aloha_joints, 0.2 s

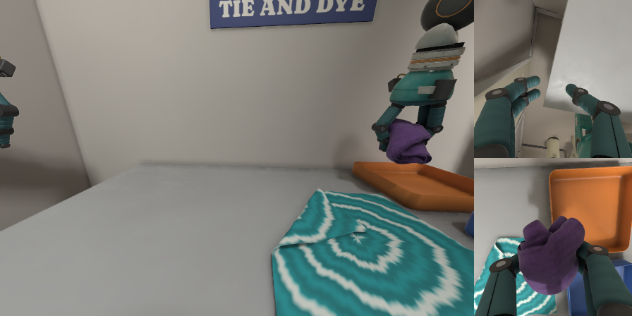R joints 102 76 -78 94 -92 80 -47, 577 -315 131, 20 -7 -98, -1 -100 7, 19, tips 0 -23 145, 12 14 146, -12 12 146. L joints 92 109 -71 111 -75 84 -55, 402 447 161, -1 0 -100, 19 -98 -1, 40, tips 0 29 146, 12 -28 146, -12 -28 147. Torso joints 426. Base. Head 6 17. Camera 195 9 205, 95 10 -29, 10 -99 0
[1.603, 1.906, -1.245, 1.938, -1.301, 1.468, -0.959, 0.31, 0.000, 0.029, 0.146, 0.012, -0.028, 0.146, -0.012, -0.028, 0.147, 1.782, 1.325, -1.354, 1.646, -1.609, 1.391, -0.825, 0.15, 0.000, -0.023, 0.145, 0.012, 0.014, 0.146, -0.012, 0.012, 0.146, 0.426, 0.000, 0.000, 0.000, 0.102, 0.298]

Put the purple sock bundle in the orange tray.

[1.600, 1.903, -1.248, 1.937, -1.303, 1.466, -0.958, 0.32, 0.000, 0.029, 0.146, 0.012, -0.028, 0.146, -0.012, -0.028, 0.147, 1.720, 1.371, -1.349, 1.516, -1.594, 1.338, -1.020, 0.03, 0.000, -0.013, 0.142, 0.012, 0.006, 0.144, -0.012, 0.005, 0.144, 0.427, 0.000, 0.000, 0.000, 0.102, 0.298]
